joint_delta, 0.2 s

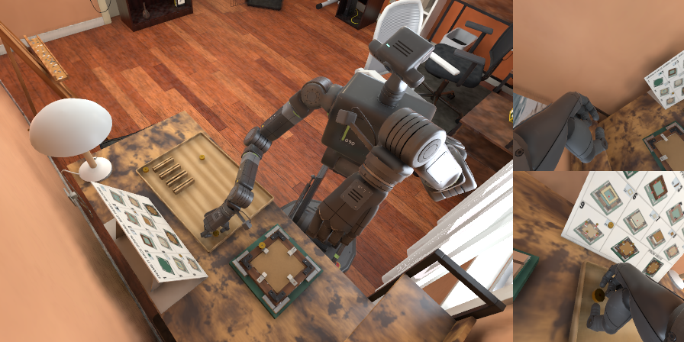R joints 19 29 -24 95 4 -78 56, 502 -306 9, 0 1 -100, 85 -52 0, 20, tips 17 23 107, 17 71 108, 7 43 74, -10 41 66, -22 39 60. L joints 121 -1 -56 33 65 -98 18, 581 34 620, 0 0 -100, -97 25 0, 6, tips 17 -32 106, 18 -62 108, 6 -43 74, -10 -41 66, -22 -39 59. Torso joints 320. Base. Camera 893 35 1145, -53 -27 -81, -56 82 8

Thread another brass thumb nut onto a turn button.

R499503492493500510508499t500500500m500500500r500500500l501500499 L498501500503500500502499t500500501i500500500m500500500r500500500l500500500 T501 B500500500
